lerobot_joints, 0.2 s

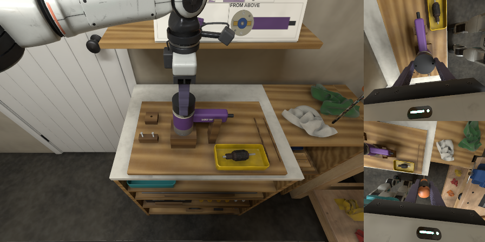R joints 128 64 -97 96 110 -115 -145, 403 -373 391, 0 0 -100, 0 -100 0, 32. L joints 98 8 -93 77 98 -90 -21, 488 -4 218, 1 0 -100, -100 -1 -1, 67. Torso joints 402. Base. Head 0 52. Camera 145 0 564, 62 0 -79, 0 -100 0
{"right_j1.pos": 127.8, "right_j2.pos": 64.4, "right_j3.pos": -97.2, "right_j4.pos": 96.0, "right_j5.pos": 109.9, "right_j6.pos": -114.8, "right_j7.pos": -145.0, "right_grip.pos": 25, "left_j1.pos": 98.4, "left_j2.pos": 8.4, "left_j3.pos": -92.5, "left_j4.pos": 76.9, "left_j5.pos": 98.0, "left_j6.pos": -90.5, "left_j7.pos": -21.4, "left_grip.pos": 53, "t1.pos": 401.7, "forward.pos": 0.0, "left.pos": 0.0, "turn_left.pos": 0.0, "pan.pos": 0.1, "tilt.pos": 52.0}

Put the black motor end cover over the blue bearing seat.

{"right_j1.pos": 127.8, "right_j2.pos": 64.4, "right_j3.pos": -97.1, "right_j4.pos": 96.0, "right_j5.pos": 110.0, "right_j6.pos": -114.8, "right_j7.pos": -145.0, "right_grip.pos": 0, "left_j1.pos": 97.9, "left_j2.pos": 8.5, "left_j3.pos": -92.7, "left_j4.pos": 77.1, "left_j5.pos": 97.5, "left_j6.pos": -90.0, "left_j7.pos": -21.3, "left_grip.pos": 45, "t1.pos": 401.7, "forward.pos": 0.0, "left.pos": 0.1, "turn_left.pos": 0.0, "pan.pos": 0.1, "tilt.pos": 51.9}
